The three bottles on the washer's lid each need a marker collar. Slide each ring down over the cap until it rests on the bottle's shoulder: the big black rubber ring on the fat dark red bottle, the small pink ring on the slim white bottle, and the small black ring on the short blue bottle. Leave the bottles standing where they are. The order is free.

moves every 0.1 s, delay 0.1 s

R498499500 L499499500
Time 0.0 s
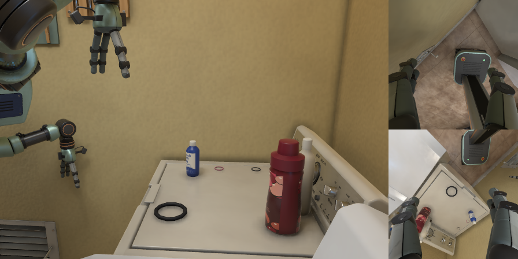C515 R447511445500600500435500576126t500425646i512574647m488574647e431483374 L362640572500600500565500424126t500575645i512426647m488426647e302587520

hold
hold
L499500500
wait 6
R500500501
R504503502
R511508505500499499500
R519516509500498499500
R526524513500497499500
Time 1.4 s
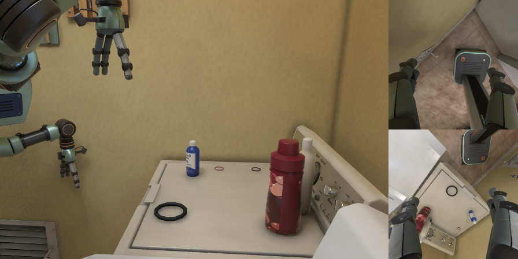C515 R451514447500600500434500575126t500425646i512574647m488574647e435486376 L362640572500600500565500424126t500575645i512426647m488426647e302587520

R530532515501497500500
R532540516
R533548516500499499500e524540513
R530554514500499499500e520543514
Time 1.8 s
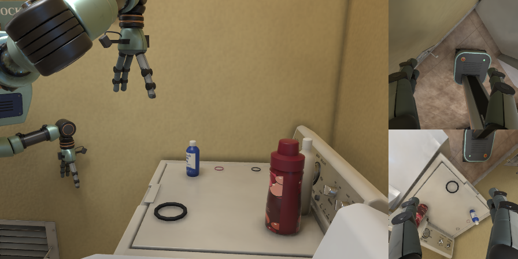C515 R462526452500600501432499573126t500425646i512574647m488574647e443495380 L362640572500600500565500424126t500575645i512426647m488426647e302587520

R525558512e516549513
R520561509500500500500e508548512
R514560506499501500500e503545509
R509555503498502500500e499541506
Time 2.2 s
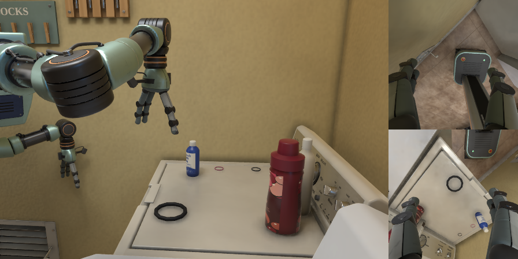C515 R475554457499600500431499573126t500425646i512574647m488574647e449519386 L362640572500600500565500424126t500575645i512426647m488426647e302588520

R504549500498502500500e495537505
R501539498
R498527498499501500500
R498512499
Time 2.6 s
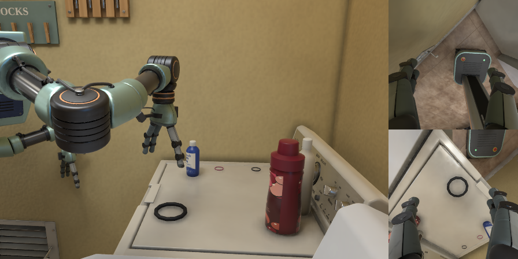C515 R477572457498600498433500574126t500425646i512574647m488574647e448529387 L362640572500600500565500424126t500575645i512426647m488426647e302587520

R498504500
hold
hold
hold
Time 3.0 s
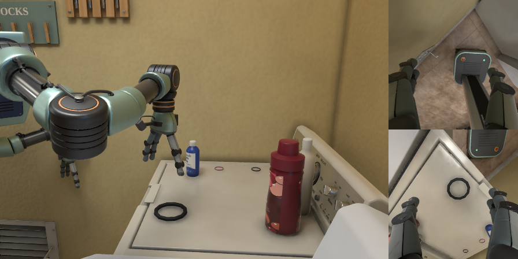C515 R477576457498600498433500575126t500425646i512574647m488574647e447531387 L362640572500600500565500424126t500575645i512426647m488426647e302587520

hold
R498498500
R497497500
hold
hold
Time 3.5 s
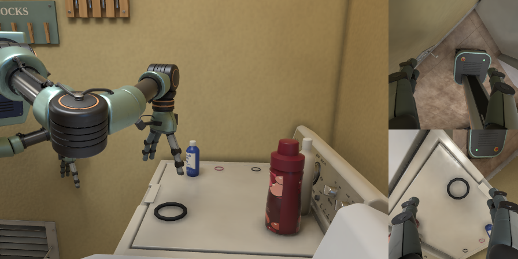C515 R476575457498600498433500575126t500425646i512574647m488574647e447531387 L362640572500600500565500424126t500575645i512426647m488426647e302587520

hold
R499504501t500508500i500495500m500495500
R500510504500499500500t500510500
R502522507501498499500t500504500i500496500m500496500
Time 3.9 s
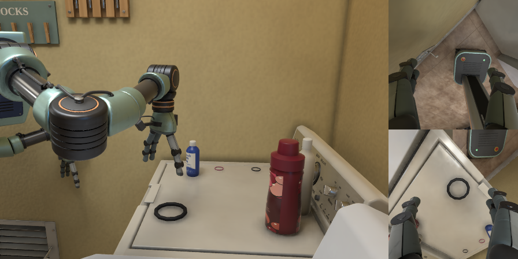C515 R477577457498600498433500574124t500430646i512571647m488571647e447532387 L362640572500600500565500424126t500575645i512426647m488426647e302587520

R504532509502497499500t500502500i500496500m500496500
R504542511502496499500t500501500i500496500m500496500
R503545513502496498500t500501500i500501500m500501500
R503543515501497498500t500506501i500495501m500495501
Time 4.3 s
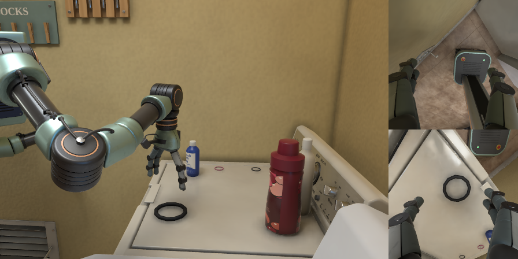C515 R479591462499600500430499571114t500434646i512565647m488565647e442550394 L362640572500600500565500424126t500575645i512426647m488426647e302587520

R502537515499497499500t500501500i500498500m500498500
R500525511t500507501i500494501m500494501
R499515507t500498499i500501499m500501499
R499507502t500506501i500496501m500496501
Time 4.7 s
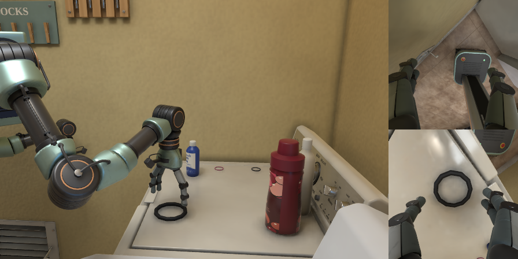C515 R480605467499600500427500569106t500439647i512562648m488562648e433568406 L362640572500600500565500424126t500575645i512426647m488426647e302587520

Rt500496499i500502499m500502499
hold
hold
hold
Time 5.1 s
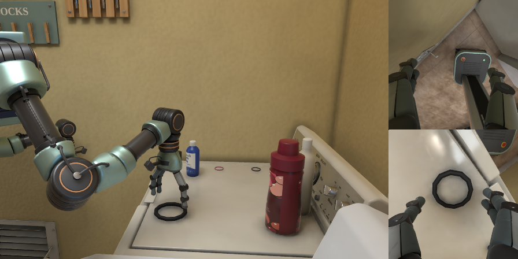C515 R480607467500600500427500569111t500435646i512564647m488564647e432569407 L362640572500600500565500424126t500575645i512426647m488426647e302587520

hold
R499499500
R500499500
hold
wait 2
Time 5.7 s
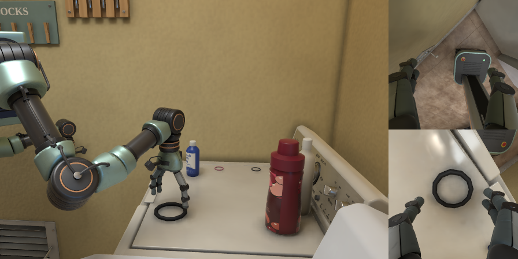C515 R480607467500600500427500569112t500435646i512564647m488564647e432569408 L362640572500600500565500424126t500575645i512426647m488426647e302587520

R498504498
R497510497
R497515497
R498517499
R499516499
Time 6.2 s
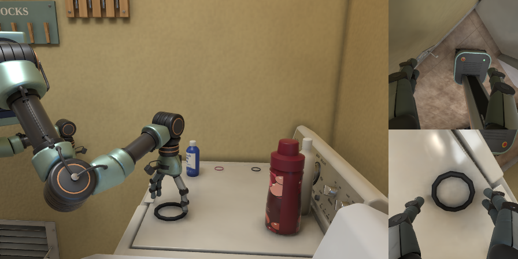C515 R480612466500600500428500569112t500435646i512564647m488564647e429571407 L362640572500600500565500424126t500575645i512426647m488426647e302587520

R499511500
R498506500
hold
hold
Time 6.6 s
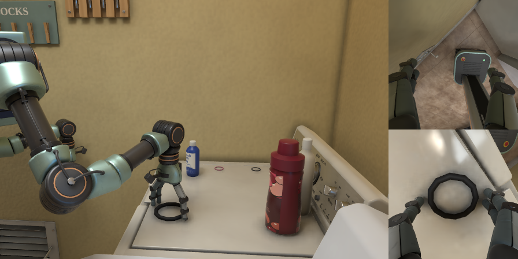C515 R479616466500600500427500569112t500435646i512564647m488564647e428572408 L362640572500600500565500424126t500575645i512426647m488426647e302587520

hold
hold
R500501500
R500502500
R499502500
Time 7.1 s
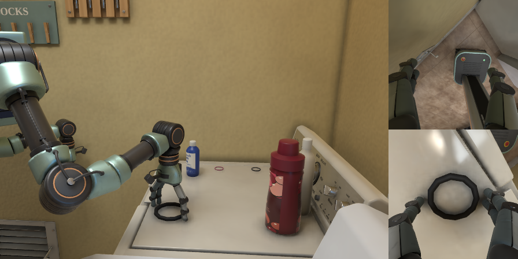C515 R480617466500600500427500569112t500435646i512564647m488564647e428573408 L362640572500600500565500424126t500575645i512426647m488426647e302587520

R498502500
R498502500
R499499499
hold
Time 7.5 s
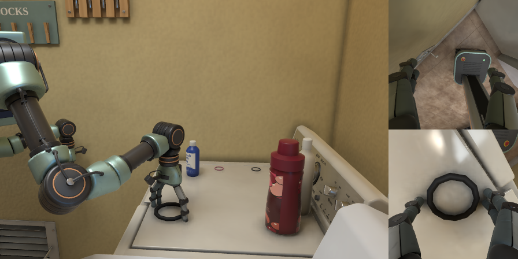C515 R480617466500600500427500569112t500435646i512564647m488564647e428572408 L362640572500600500565500424126t500575645i512426647m488426647e302587520

R499499500
hold
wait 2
Rt500510500i500492500m500492500
Rt500514500i500488500m500488500
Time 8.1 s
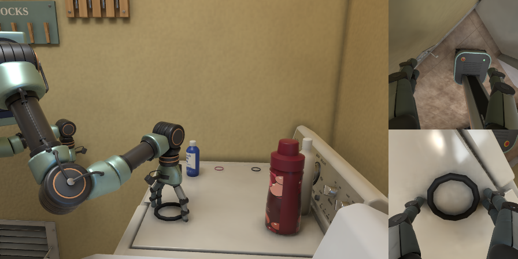C515 R480617466500600500427500569112t500435646i512564647m488564647e427573408 L362640572500600500565500424126t500575645i512426647m488426647e302587520

R499498500i500488500m500488500
Rt500505500i500495500m500496500
R499499500t500497501i500500501m500498501
Rt500501501i500498501m500496501
hold
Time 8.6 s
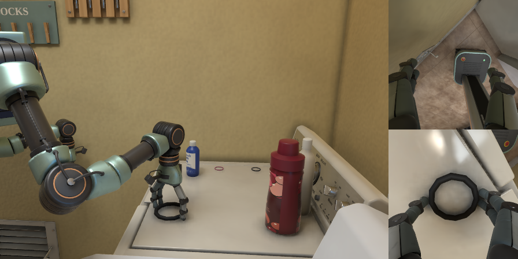C515 R480617467500600500427500569095t500443646i512554647m488555647e428573408 L362640572500600500565500424126t500575645i512426647m488426647e302587520

Rt500506500i500494500m500493500
Rt500506500i500493500
Rt500506500m500493500
R499499499t500506500i500494500m500493500
Rt500506500i500494500
Rt500507500i500494500m500494500
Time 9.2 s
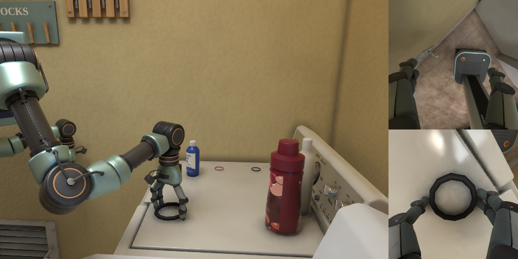C515 R480617466500600500427500569087t500446646i512550647m488551647e428572408 L362640572500600500565500424126t500575645i512426647m488426647e302587520

Rt500507500i500494500m500493500
Rt500507500i500494500
Rt500507500i500493500m500493500
hold
Rt500508500i500493500m500493500
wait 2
Rt500505500i500495500m500496500
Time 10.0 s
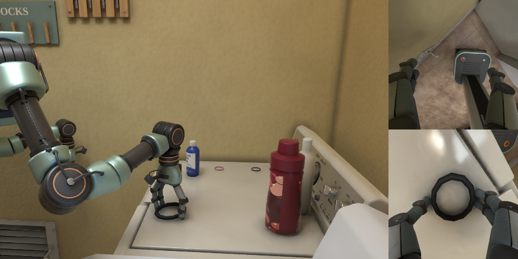C515 R480617466500600500427500569080t500449645i512547646m488547646e428572408 L362640572500600500565500424126t500575645i512426647m488426647e302587520

Rt500504500i500496500m500497500
Rt500502500i500497500m500498500
Ri500498500
Rt500501500m500499500
R499497500
R499493500t500501500i500499500
R501486500m500499500
R506478499500500499500
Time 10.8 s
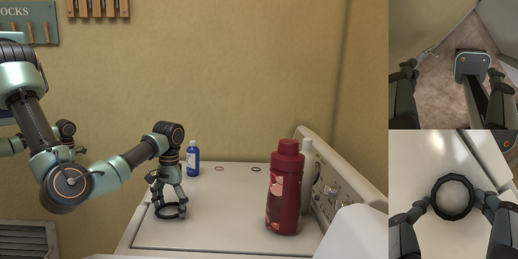C515 R480616466500600500428500569082t500448645i512547646m488547646e428572408 L362640572500600500565500424126t500575645i512426647m488426647e302587520

R514471497501500498500m500499500
R525465495502500497500
R533461493502500497500
R536459492502501497500
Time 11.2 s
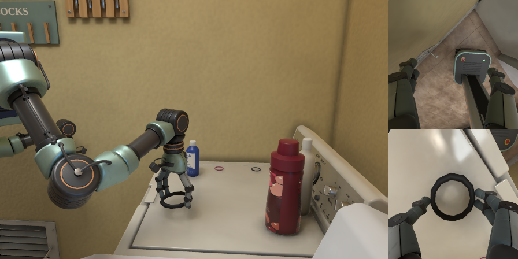C515 R486605465502600501427501569083t500447645i512547646m488547646e435566405 L362640572500600500565500424126t500575645i512426647m488426647e302587520

R536460492503501496500
R536460491503501496500
R535460490503502495500
R535459489503502495500
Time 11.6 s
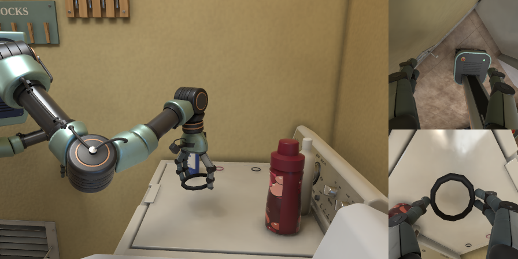C515 R504587462508600505429502570083t500447645i512547646m488547646e448553404 L362640572500600500565500424126t500575645i512426647m488426647e302587520

R535458488504502495500
R534458487504501495500
R532459486504501494500
R531458485504502494500
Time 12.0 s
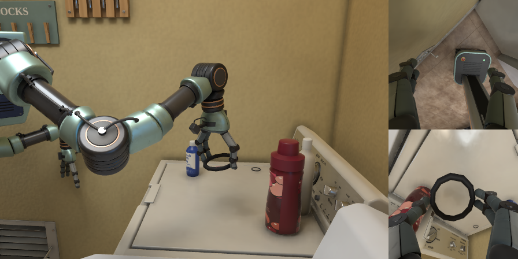C515 R519570457514598511430502572083t500447645i512547646m488548646e454543405 L362640572500600500565500424126t500575645i512426647m488426647e302587520

R533458484505502494500
R534460484506502494500
R537463484506502493500
R539468486506502493500
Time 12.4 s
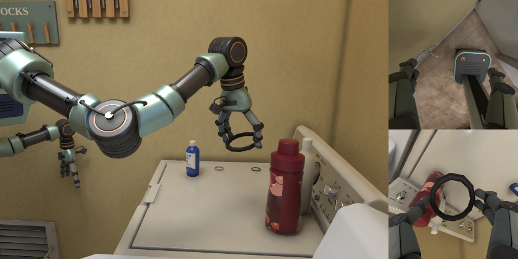C515 R534553450522596518433502574083t500447645i512547646m488548646e460536409 L362640572500600500565500424126t500575645i512426647m488426647e302587520

R541474487506502493500
R541482490506501494500
R534489493505501495500
R522495496504501496500
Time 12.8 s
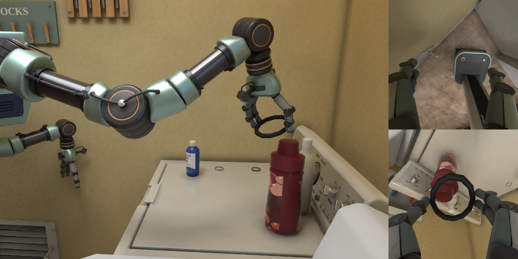C515 R549544445530592525434501575083t500447645i512547646m488548646e464530417 L362640572500600500565500424126t500575645i512426647m488426647e302587520

R512498498
hold
R499498500
R498498500500500499500
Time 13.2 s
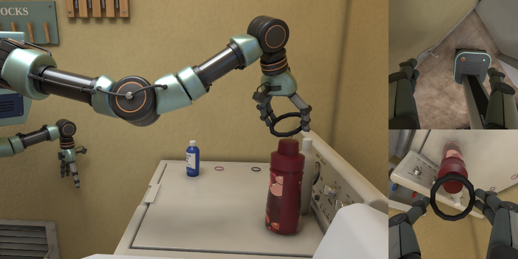C515 R556544444533590528435500576083t500447645i512547646m488548646e466527421 L362640572500600500565500424126t500575645i512426647m488426647e302587520

R498498500500500499500
hold
hold
R501499503
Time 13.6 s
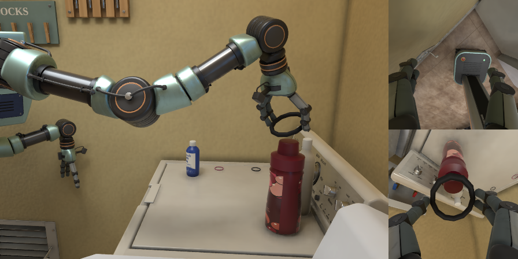C515 R556544444533590528435501576083t500447645i512547646m488548646e466527420 L362640572500600500565500424126t500575645i512426647m488426647e302587520

R504501506
R505505508
R502509506
R500509502
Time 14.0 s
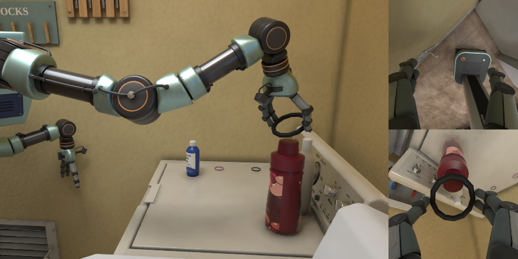C515 R558545446533590528435500576083t500447645i512547646m488548646e467526423 L362640572500600500565500424126t500575645i512426647m488426647e302587520

R499508500
R498507499
R498507500
R498506501
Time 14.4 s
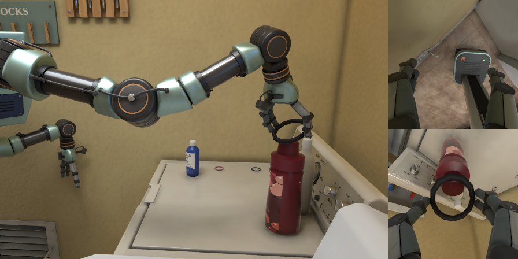C515 R559549447533590528435500576083t500447645i512547646m488548646e467528423 L362640572500600500565500424126t500575645i512426647m488426647e302587520

R498507501
R498509500
R498511499
R498511499
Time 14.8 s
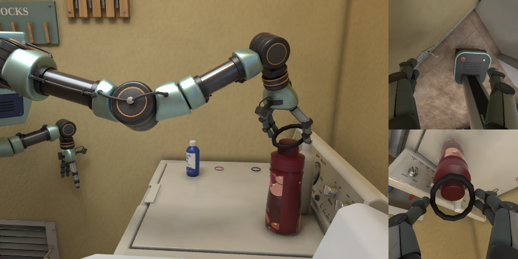C515 R559553447533590528435500576083t500447645i512547646m488548646e466530422 L362640572500600500565500424126t500575645i512426647m488426647e302587520

R498510500
R498509501
R498508501t500505500i500497500m500497500
R498504500t500507500i500496500m500495500
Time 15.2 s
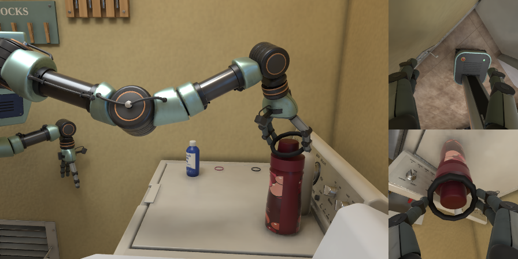C515 R559558447533590528435500576086t500446645i512548646m488549646e465532421 L362640572500600500565500424126t500575645i512426647m488426647e302587520

Rt500510501i500495500m500494500
Rt500511501i500493500m500493500
R498499500m500492500
hold
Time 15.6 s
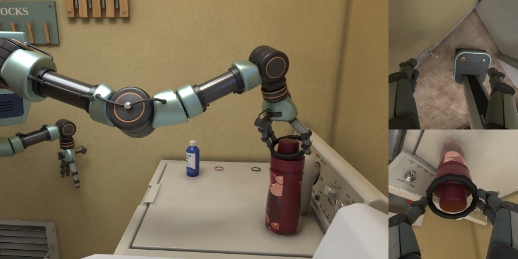C515 R559559447533590528435501576088t500445645i512549646m488550646e465533421 L362640572500600500565500424126t500575645i512426647m488426647e302587520

R498499500
Rt500506500i500496500m500496500
Rt500501500i500499500m500499500
Rt500499500i500501500m500501500
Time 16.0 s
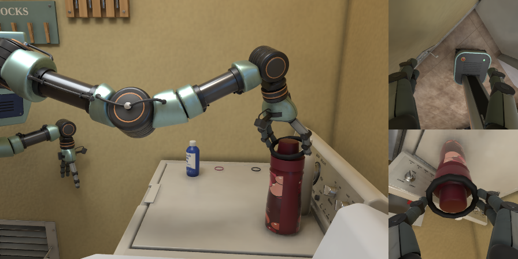C515 R559559447533590528435500576091t500443645i512551646m488551646e465533421 L362640572500600500565500424126t500575645i512426647m488426647e302587520

Rt500499500i500502500m500502500
Rt500498500i500503500m500503500
Rt500495500i500508500m500507500
Rt500497500
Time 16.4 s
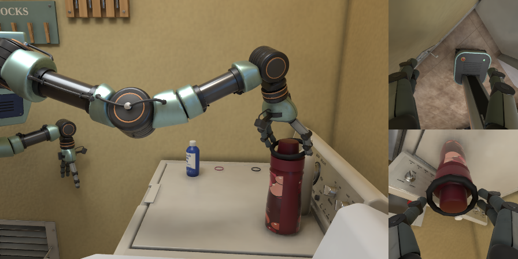C515 R559559447533590528435500576096t500441645i512553646m488554646e465533420 L362640572500600500565500424126t500575645i512426647m488426647e302587520

Rt500500501i500504500m500504500
hold
Ri500500501
R498495500t500501500
R498489500
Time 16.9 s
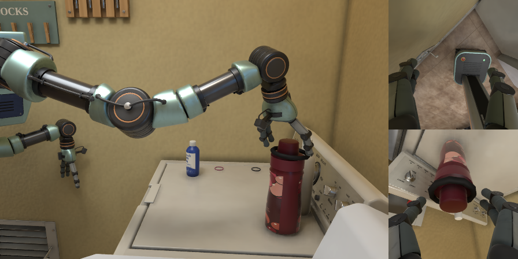C515 R559559447533590528435500576103t500439646i512560647m488559646e465533421 L362640572500600500565500424126t500575645i512426647m488426647e302587520

R498480500i500499500
R498470501
R498467502501500500500
R499475503502501500500
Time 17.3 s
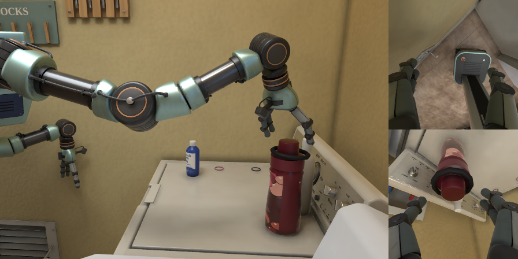C515 R559550447534590528435500576102t500440646i512559647m488559646e466530422 L362640572500600500565500424126t500575645i512426647m488426647e302587520

R501485506505501499500t500508500i500492500m500490500
R503493511510501499500t500512500i500488500m500487500
R504497516515501498500i500488500m500487500
R503499519518502498500t500507500i500488495m500487493
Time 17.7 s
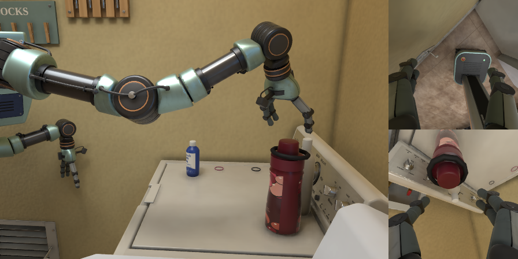C515 R560545450535586537436493576084t500448646i512550647m488550646e467526423 L362640572500600500565500424126t500575645i512426647m488426647e302587520

R502499520519502498500t500504500i500488490m500487489
R501499520519501499500t500505499i500487485m500487486
R500499521520501499500t500507494i500489488m500489490
R498499520520501499500t500509491i500490494m500490495
